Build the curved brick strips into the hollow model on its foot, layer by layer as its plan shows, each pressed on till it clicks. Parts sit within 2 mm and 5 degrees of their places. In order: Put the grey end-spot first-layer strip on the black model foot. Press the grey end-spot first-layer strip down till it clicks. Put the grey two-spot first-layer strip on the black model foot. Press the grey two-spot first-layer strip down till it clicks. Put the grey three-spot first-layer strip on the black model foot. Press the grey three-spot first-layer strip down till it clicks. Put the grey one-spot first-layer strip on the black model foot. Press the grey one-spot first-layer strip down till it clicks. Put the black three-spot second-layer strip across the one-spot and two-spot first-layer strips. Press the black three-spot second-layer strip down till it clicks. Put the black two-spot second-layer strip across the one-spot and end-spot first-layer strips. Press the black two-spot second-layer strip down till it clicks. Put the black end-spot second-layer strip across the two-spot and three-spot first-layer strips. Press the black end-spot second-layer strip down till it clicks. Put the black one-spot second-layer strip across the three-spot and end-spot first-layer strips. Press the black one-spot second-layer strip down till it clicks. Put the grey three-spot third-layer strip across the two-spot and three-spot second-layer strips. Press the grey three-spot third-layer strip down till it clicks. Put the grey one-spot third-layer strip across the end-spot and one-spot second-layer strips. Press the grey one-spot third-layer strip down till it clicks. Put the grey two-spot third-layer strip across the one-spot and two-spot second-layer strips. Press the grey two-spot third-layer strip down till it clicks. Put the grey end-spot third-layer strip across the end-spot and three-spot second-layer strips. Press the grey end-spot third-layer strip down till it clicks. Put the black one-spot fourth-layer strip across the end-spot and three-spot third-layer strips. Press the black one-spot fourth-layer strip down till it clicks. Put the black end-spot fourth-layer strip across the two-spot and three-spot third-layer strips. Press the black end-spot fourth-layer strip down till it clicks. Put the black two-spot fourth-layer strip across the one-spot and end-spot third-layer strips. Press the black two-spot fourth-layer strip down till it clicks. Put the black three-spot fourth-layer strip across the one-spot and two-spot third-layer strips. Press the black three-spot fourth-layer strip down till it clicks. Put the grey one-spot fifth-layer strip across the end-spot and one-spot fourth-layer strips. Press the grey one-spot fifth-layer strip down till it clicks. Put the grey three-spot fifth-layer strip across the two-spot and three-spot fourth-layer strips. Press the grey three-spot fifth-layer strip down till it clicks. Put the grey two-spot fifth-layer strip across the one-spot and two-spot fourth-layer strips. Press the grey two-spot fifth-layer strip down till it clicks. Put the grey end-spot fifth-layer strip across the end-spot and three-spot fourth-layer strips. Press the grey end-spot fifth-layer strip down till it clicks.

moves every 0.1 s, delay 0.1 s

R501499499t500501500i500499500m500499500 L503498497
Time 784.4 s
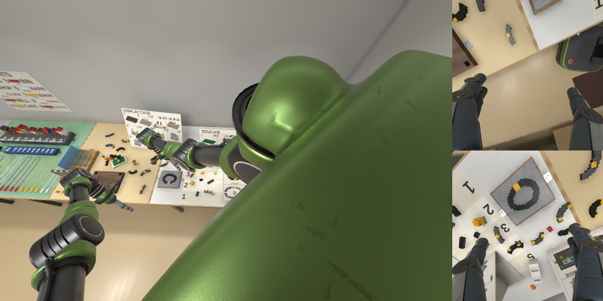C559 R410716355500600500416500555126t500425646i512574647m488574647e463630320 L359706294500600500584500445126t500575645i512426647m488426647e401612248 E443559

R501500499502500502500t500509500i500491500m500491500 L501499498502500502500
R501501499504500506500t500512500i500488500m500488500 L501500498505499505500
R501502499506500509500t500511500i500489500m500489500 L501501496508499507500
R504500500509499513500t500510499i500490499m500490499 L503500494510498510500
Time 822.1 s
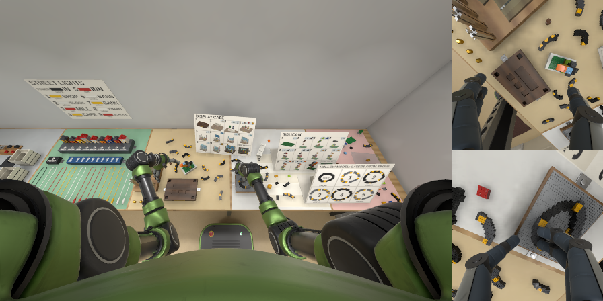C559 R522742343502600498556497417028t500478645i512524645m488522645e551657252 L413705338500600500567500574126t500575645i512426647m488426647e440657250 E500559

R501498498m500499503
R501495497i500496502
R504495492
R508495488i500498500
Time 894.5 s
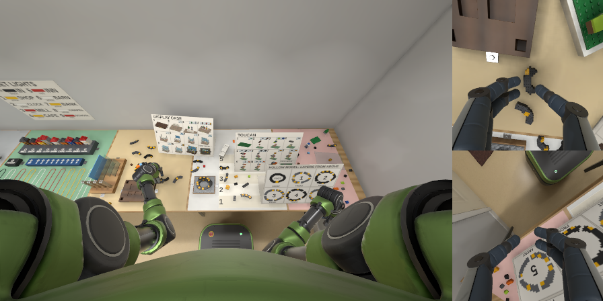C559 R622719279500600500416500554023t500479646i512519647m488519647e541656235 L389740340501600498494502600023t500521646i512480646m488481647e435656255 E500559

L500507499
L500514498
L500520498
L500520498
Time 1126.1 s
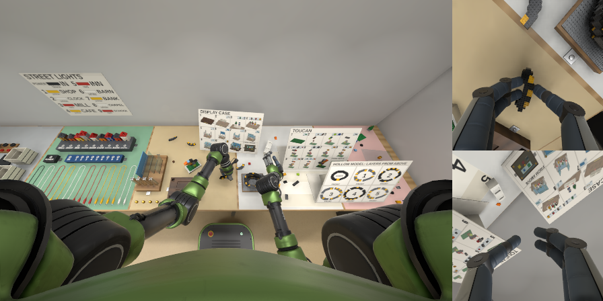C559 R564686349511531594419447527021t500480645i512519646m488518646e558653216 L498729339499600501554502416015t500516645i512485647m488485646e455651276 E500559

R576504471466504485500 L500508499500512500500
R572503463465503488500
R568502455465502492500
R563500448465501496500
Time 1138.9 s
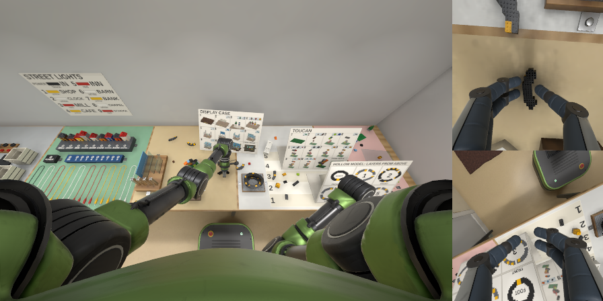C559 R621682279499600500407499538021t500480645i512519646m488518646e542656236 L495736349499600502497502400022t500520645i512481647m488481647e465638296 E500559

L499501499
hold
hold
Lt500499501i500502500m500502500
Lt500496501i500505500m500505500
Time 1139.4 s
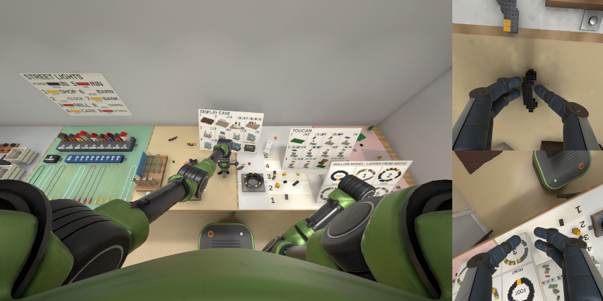C559 R621682279499600500407499538021t500480645i512519646m488518646e542656236 L495737349499600502497502400022t500520645i512481647m488481647e465637298 E500559

hold
Lt500495500i500505500m500505500
Lt500493500i500506500m500506500
Lt500493499m500506500
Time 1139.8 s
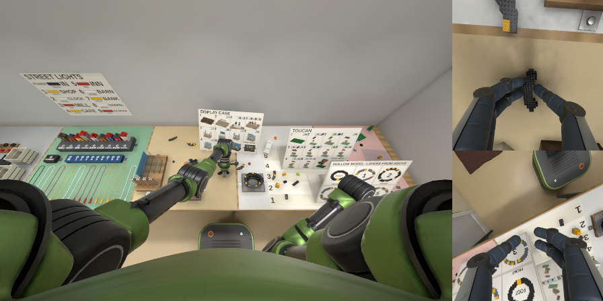C559 R621682279499600500407499538021t500480645i512519646m488518646e542656236 L495736349499600501497501400014t500518646i512486647m488486647e465637298 E500559

Lt500498500i500506500m500506500
Lt500495498i500502499m500502499
Lt500493497i500503498m500503498
L499503500i500502498
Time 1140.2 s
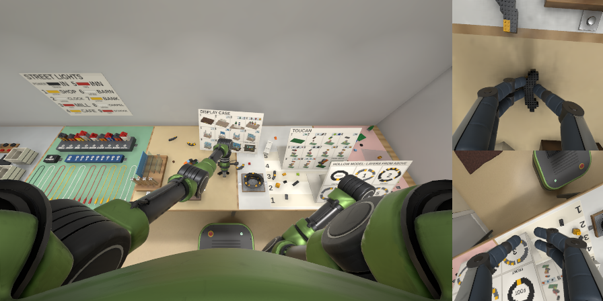C559 R621682279499600500407499538021t500480645i512519646m488518646e542656236 L495736349499600501497501400011t500517646i512489647m488489647e465637298 E500559

L499504500t500492497i500504498m500505498
L499504500t500493498
L499504500
hold
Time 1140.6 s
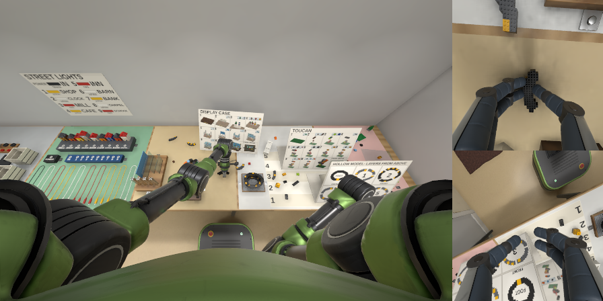C559 R621682280499600500407499538021t500480645i512519646m488518646e542656236 L495737349499600501497501400010t500516645i512489647m488488647e466636299 E500559

hold
R494507508497499498500t500498501i500502501m500502501 L499493500503500499500
R487517518493498495500 L499482500505498497500
R477528531487495489500t500498500m500502500 L499469498507492496500
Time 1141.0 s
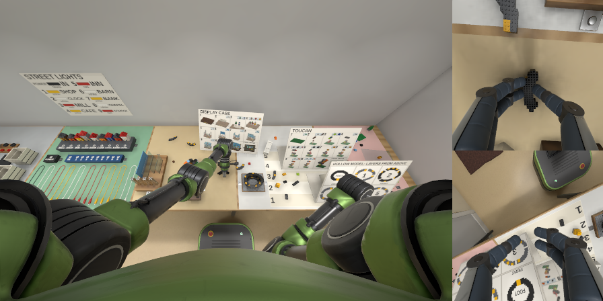C559 R621683281500600499407501537022t500479645i512519646m488519647e542656236 L495736349500600502497502400010t500516646i512489647m488488647e465636298 E500559

R469535539484492482500t500499500i500501500 L499460496507483496500
R463536545484487473500 L499459494504472496500
R459533548487482466500 L500460494501464496500
R456525550493476462500 L501462495498459496500
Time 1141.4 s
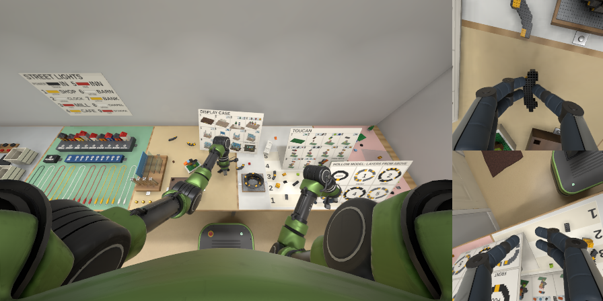C559 R612694293522596482407526526025t500478646i512520647m488520646e545656231 L495724349503600509518509402010t500515646i512489647m488488647e459646284 E500559

R453517550498472462500 L501462495496456497500
R449510549504468463500 L502462494495455498500
R445505546508466466500 L502463492495454499500
R440501543512463469500 L502463491495454499500
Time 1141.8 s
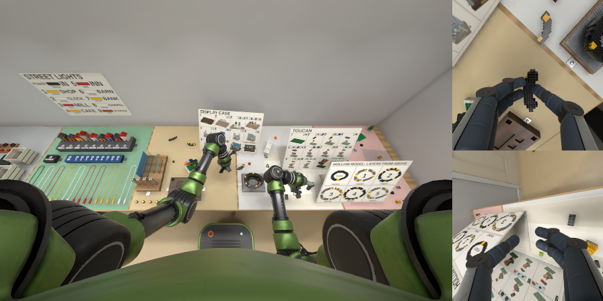C559 R598699310565576493424565498025t500478646i512521647m488520646e552656228 L496712347502600507562504422010t500515646i512489647m488488647e454650277 E500559

R435498539514462472500 L502464491495455499500
R430496533516460476500 L502467491496459500500
R425496528517459479500 L502471492496465500500
R422496520516459482500 L502478494497473501500
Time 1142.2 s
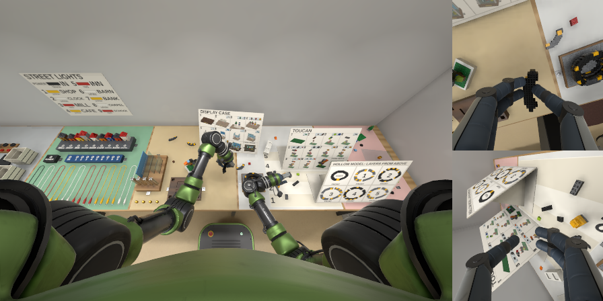C559 R577698324580549535454587483025t500478646i512521647m488520646e559656229 L496701345500600502592501461010t500515646i512489647m488488647e451653270 E500559

R420497514516459484500 L501484495498480501500
R420497505515459487500 L501490497499488500500
R420498498515459489500 L500495498500494500500
R421500489513459491500
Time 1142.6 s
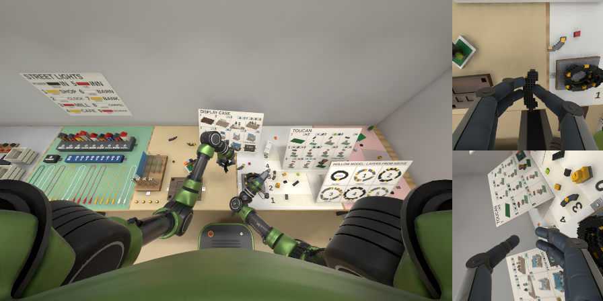C559 R550696330561526575479596484025t500478646i512521647m488520646e564655231 L497695343499600499598501482010t500515646i512489647m488488647e450654267 E500559

R422502483513459492500
R424503475511460493500
R427504470511460494500 L500499499500500500500
R436505467509464496500 Li500504499m500506498
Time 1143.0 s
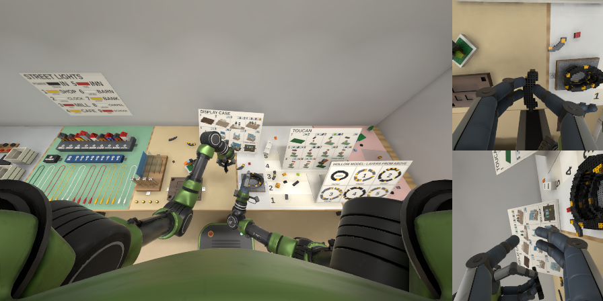C559 R524696325523509597494600492025t500478646i512521647m488520646e567655234 L497695343499600499599501483010t500515646i512489647m488488647e450654267 E500559

R447505468507469497500
R460505473505476498500
R472504479503482498500
R483502487502489499500
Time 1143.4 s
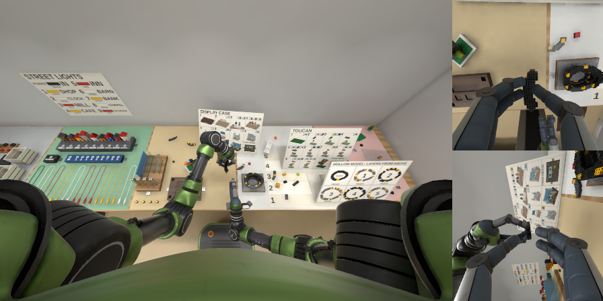C559 R506698315489501599499600499025t500478646i512521647m488520646e569655237 L497695343499600499599501483010t500515646i512488647m488488647e450654267 E500559

R492500493
hold
hold
hold
R498499509
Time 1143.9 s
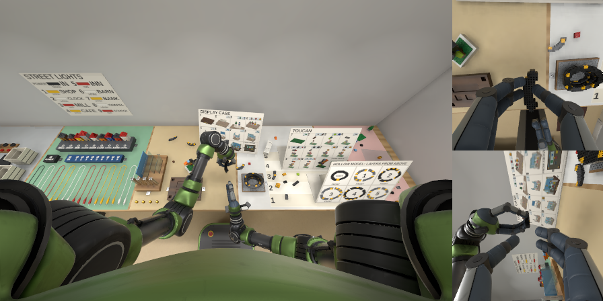C559 R502698313482500598500600500025t500478646i512521647m488520646e570655238 L497695343499600499599501483010t500515646i512488647m488488647e450654267 E500559

R496499520
R493499529
R493499531
R493499527
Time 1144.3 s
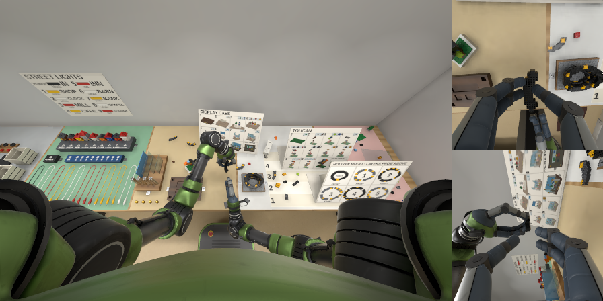C559 R501698319482500598500600500025t500478646i512521647m488520646e567656237 L497695343499600499599501483010t500515646i512488647m488488647e450654267 E500559

R495498521499500500500
R497499512
hold
hold
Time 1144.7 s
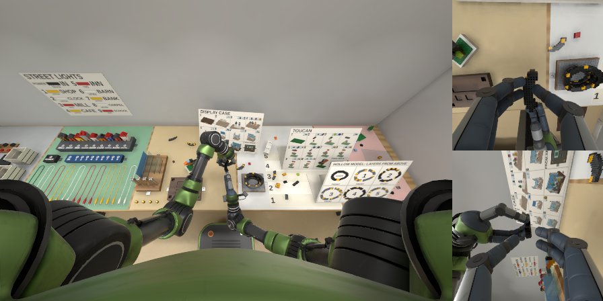C559 R499698326482500598500600500025t500478646i512521647m488520646e563656237 L497695343499600499599501483010t500515646i512488647m488488647e451654267 E500559

hold
R499500504
R498500509
R498500513
R498500512
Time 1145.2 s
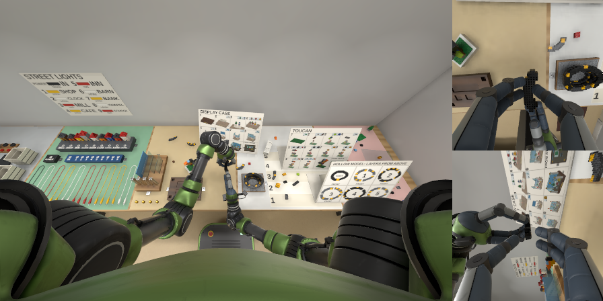C559 R499698327482500598500600500025t500478646i512521647m488520646e562656238 L497695343499600499599501483010t500515646i512488647m488488647e450654267 E500559

R498499510
R498499508
hold
hold
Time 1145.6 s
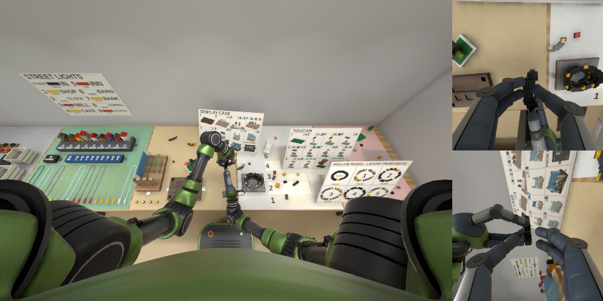C559 R499698331482500598500600500025t500478646i512521647m488520646e559657239 L497695343499600499599501483010t500515646i512488647m488488647e450654267 E500559

hold
hold
Rt500505500i500495500m500496500
hold
Rt500505500i500495500m500496500
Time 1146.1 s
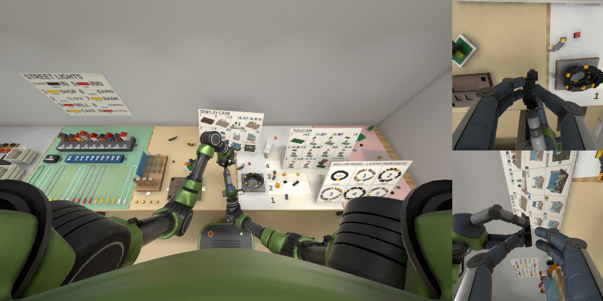C559 R498698332482501598500600499021t500480646i512519647m488519646e559657239 L497695343499600499599501483010t500515646i512488647m488488647e450654267 E500559

Rt500505500i500495500m500496500
Rt500505500i500495500m500496500
Rt500505500i500495500m500496500
Rt500505500i500494500m500496500
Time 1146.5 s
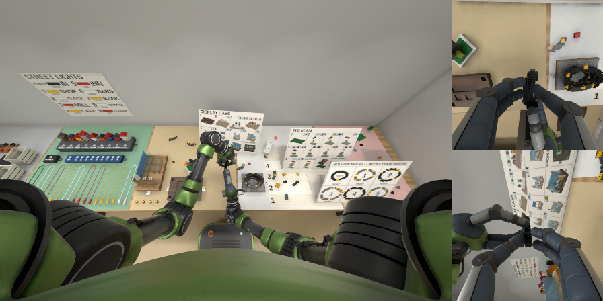C559 R498698332482501598500600499010t500486646i512513647m488514646e559657239 L497695343499600499599501483010t500515646i512488647m488488647e450654267 E500559

Rt500501500i500499500m500496501
Rm500495500
Rt500504498i500496498m500499499
Rt500509497i500492497m500497498
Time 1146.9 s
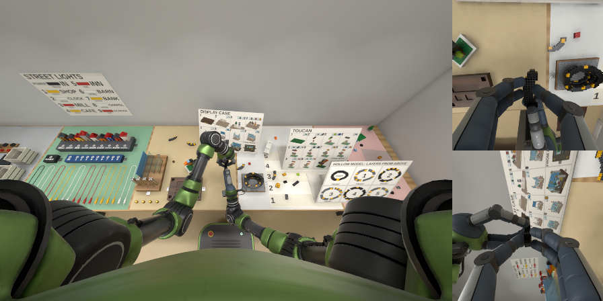C559 R499698332482501598500600499008t500487646i512512647m488511647e559657239 L497695343499600499599501483010t500515646i512488647m488488647e450654267 E500559

Rt500512495i500490496m500495497
Ri500491497
Rm500493497
Rt500507497i500492497m500494498
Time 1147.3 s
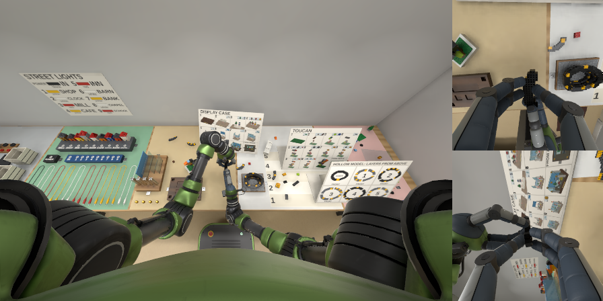C559 R498698332482501598500600499005t500489645i512512647m488512646e559657239 L497695343499600499599501483010t500515646i512488647m488488647e450654267 E500559

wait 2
Lt500497499i500503499m500504498
Lt500501500i500501500m500501500
Lt500502500i500498500m500498500
Lt500503500i500497500m500497500
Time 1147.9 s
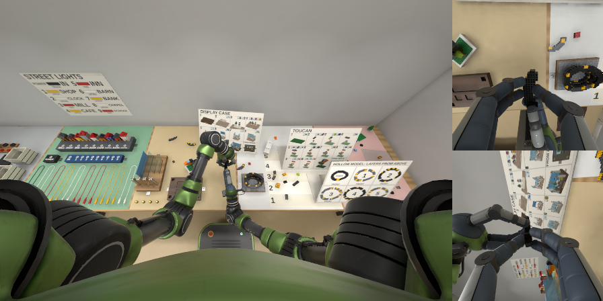C559 R498698332482501598500600499005t500489645i512512647m488512646e559657239 L497695343499600499599501483011t500516646i512488647m488488647e450654267 E500559

Lt500503500i500495500m500496500
Lt500507500i500491500m500491500
Lt500507500i500490500m500490500
hold
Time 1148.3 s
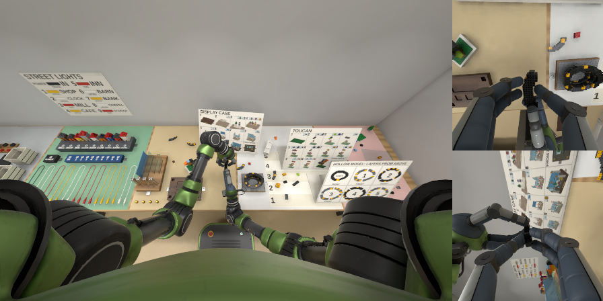C559 R498698332482501598500600499005t500489645i512511647m488512646e559657239 L497695343499600499599501483020t500520646i512484647m488483647e450654267 E500559

Lm500496499
hold
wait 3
L500498499
L500495499
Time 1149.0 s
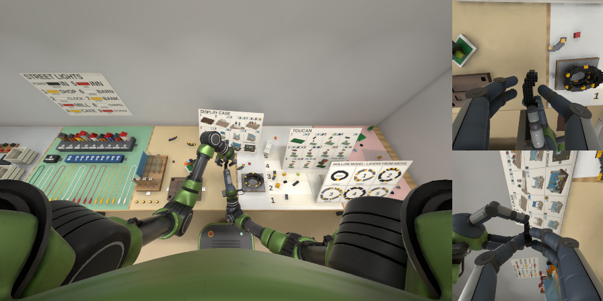C559 R498698332482501598500600499005t500489645i512511647m488512646e559657239 L497695343499600499599501483033t500525646i512476647m488476646e450654267 E500559

L500489499
L500480499
L500471499
L500468499
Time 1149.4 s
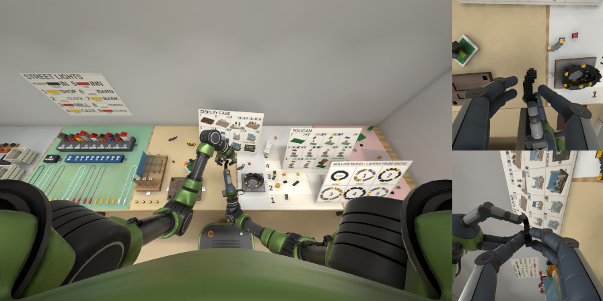C559 R498698332482501598500600499005t500489645i512511647m488512646e559657239 L497691343499600499599501483033t500525646i512476647m488476646e451654267 E500559

L500470499
L499477499
hold
hold
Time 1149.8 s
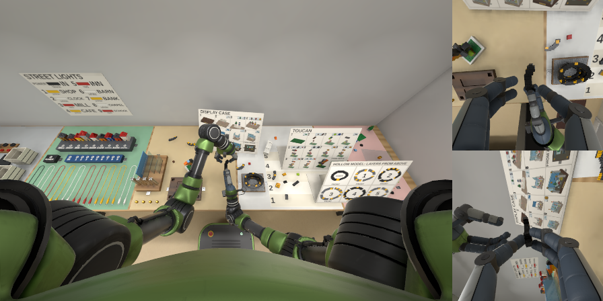C559 R498698332482500598500600499005t500489645i512511647m488512646e559657239 L497682343499600500599501483033t500525646i512476647m488476646e451653269 E500559

hold
L500499499
hold
R500499499500500501500 L500499499500499500500
R500499499499500508500 L500500499500496500500
R500499499497500516500t500507498m500493497 L500500499500492500500
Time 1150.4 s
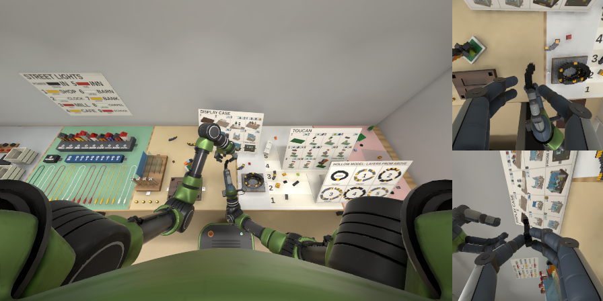C559 R499698332482500598499600499005t500489645i512511647m488512646e559657239 L497681343499600499599501484033t500525646i512476647m488476646e452653270 E500559

R499500499495500529500 L499500499500489500500
R499500499493500541500 L499500498500488500500
R499500499491501552500 L499500498500488500500
R500499499489501560500 L499500498500488500500
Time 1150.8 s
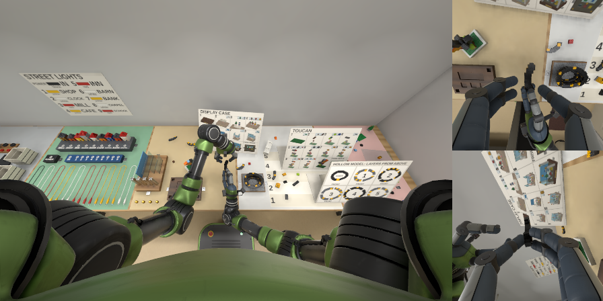C559 R498698332481500598466594494005t500489646i512511647m488511646e557657241 L497682343499600499600501495033t500525646i512476647m488476646e451653268 E500559

R500499499488501564500t500509496 L499500499501488500500
R500499499488500566500t500510496i500491497m500492497 L499500499501488501500
R499500499488500566500t500511495 L500500498501488501500
R500500499488500566500m500491496 L500500498500488501500
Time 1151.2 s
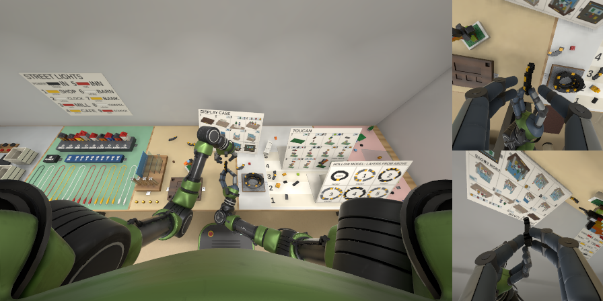C559 R499698332481499598413547484005t500489646i512511647m488511646e556657242 L496682343499600499600501509033t500525646i512476647m488476646e450654266 E500559

R500500499488500566500 L500500498500488500500
R500499499487500566500t500510496i500490496 L499500499500488500500
R500499499487500566500 L499500498500488500500
R500499499487500566500 L499500498501488500500
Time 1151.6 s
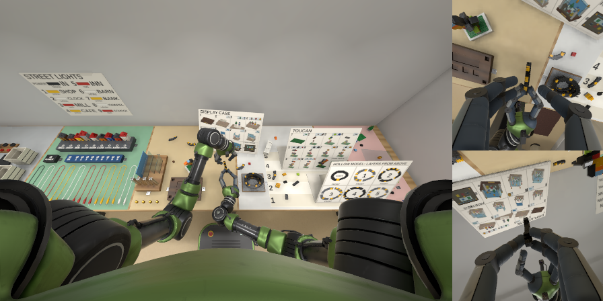C559 R498698332482499598406473482004t500489645i512511647m488511646e560657240 L496682343499600499597502523033t500525646i512476647m488476646e450655264 E500559

R500499499488500566500 L499500498501488500500
R500499498488499566500 L499500499501488500500
R500499498488499565500 L499500499500488500500
R501499498489499561500 L499500499500487500500
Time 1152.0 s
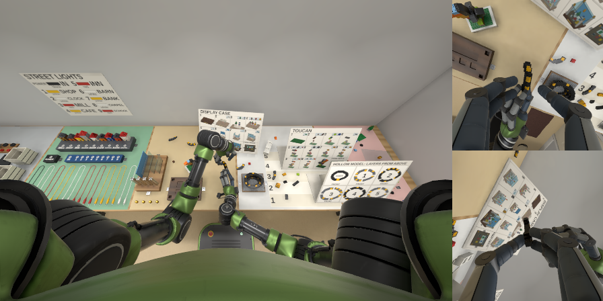C559 R498698332483499598451414490004t500489645i512511647m488511646e568655235 L496682343499600499593501536033t500525646i512476647m488476646e449655262 E500559

R501498499491499552500 L500500498500487500500
R501498499493499541500 L499500498500488501500
R500499499496499525500 L499500498500492501500
R500500499498499513500t500508497i500492497m500493497
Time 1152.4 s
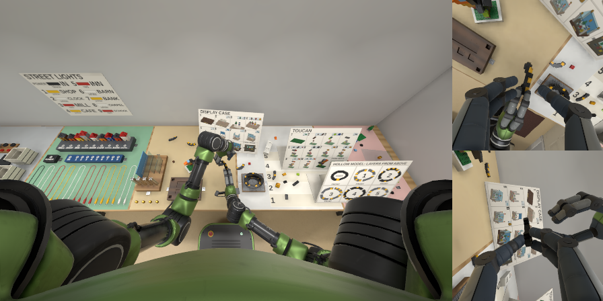C559 R498698332483499599506400500004t500489645i512511647m488511646e574653228 L496682343498600498587502549033t500525646i512476647m488476646e449655260 E500559

R499500499t500507497i500493497m500494497
hold
hold
Rm500494498 L500507499500501500500
